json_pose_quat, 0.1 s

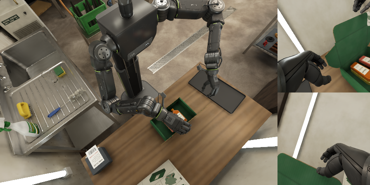R 593 -133 324, 49 46 -74, 85 -6 53, 23, tips 13 22 105, 18 57 106, 4 57 105, -11 58 102, -23 59 92. L 552 135 203, 4 -40 -92, -96 23 -15, 28, tips 12 -19 104, 18 -60 106, 3 -59 105, -11 -60 102, -23 -62 92. Base. Camera 584 -332 945, -38 21 -90, 65 75 -10
{"right": {"position": [0.593, -0.133, 0.324], "rotation": [0.026, 0.632, 0.685, 0.361], "gripper": 0.023, "thumb": [0.013, 0.022, 0.105], "index": [0.018, 0.057, 0.106], "middle": [0.004, 0.057, 0.105], "ring": [-0.011, 0.058, 0.102], "little": [-0.023, 0.059, 0.092]}, "left": {"position": [0.552, 0.135, 0.203], "rotation": [0.107, 0.593, -0.778, 0.176], "gripper": 0.028, "thumb": [0.012, -0.019, 0.104], "index": [0.018, -0.060, 0.106], "middle": [0.003, -0.059, 0.105], "ring": [-0.011, -0.060, 0.102], "little": [-0.023, -0.062, 0.092]}, "base": [0.000, 0.000, 0.000]}

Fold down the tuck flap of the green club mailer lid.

{"right": {"position": [0.594, -0.133, 0.324], "rotation": [0.027, 0.633, 0.684, 0.362], "index": [0.018, 0.058, 0.106]}, "left": {"position": [0.586, 0.145, 0.228], "rotation": [0.177, 0.696, -0.644, 0.262], "thumb": [0.013, -0.020, 0.104], "index": [0.018, -0.060, 0.105], "middle": [0.003, -0.060, 0.105], "little": [-0.023, -0.061, 0.092]}}
